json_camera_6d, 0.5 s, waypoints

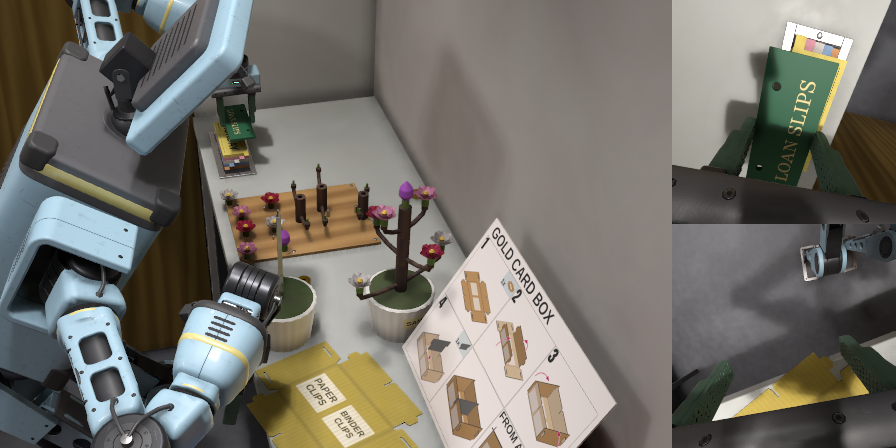R -166 261 1495, -20 79 58, -6 -60 80, 110. L -226 -241 2155, 1 80 61, -97 15 -19, 57. Base. Camera 1183, 0 -80 -60
{"right": {"position": [-0.166, 0.261, 1.495], "rotation": [-0.977, -0.131, -0.166, -0.056, -0.597, 0.800], "gripper": 0.110}, "left": {"position": [-0.226, -0.241, 2.155], "rotation": [0.246, 0.586, -0.772, -0.969, 0.153, -0.193], "gripper": 0.057}, "base": [0.000, 0.000, 0.000]}

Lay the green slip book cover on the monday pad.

{"right": {"position": [-0.166, 0.261, 1.495], "rotation": [-0.977, -0.131, -0.166, -0.056, -0.597, 0.800], "gripper": 0.110}, "left": {"position": [-0.243, -0.226, 2.153], "rotation": [0.244, 0.582, -0.776, -0.970, 0.150, -0.192], "gripper": 0.052}, "base": [0.000, 0.000, 0.000]}
